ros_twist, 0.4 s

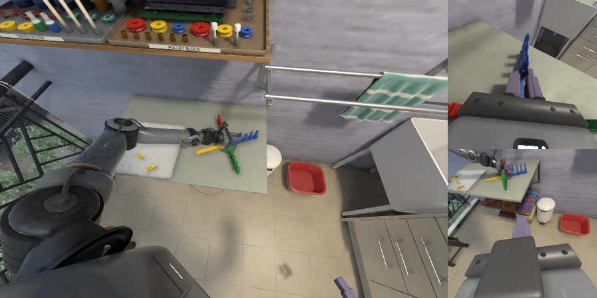R 310 -327 229, 49 76 -43, 84 -55 0, 0. L 620 263 59, 75 -49 -44, -55 -84 1, 15. Base. Camera 209 40 806, 35 29 -89, 63 -77 0

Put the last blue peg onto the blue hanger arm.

right_twist: {linear: {x: 0.000, y: 0.000, z: 0.000}, angular: {x: 0.00, y: 0.00, z: 0.00}}
right_gripper: {position: 0.000}
left_twist: {linear: {x: 0.001, y: -0.001, z: -0.010}, angular: {x: 0.00, y: 0.00, z: 0.00}}
left_gripper: {position: 0.000}
cmd_vel: {linear: {x: 0.000, y: 0.000}, angular: {z: 0.000}}
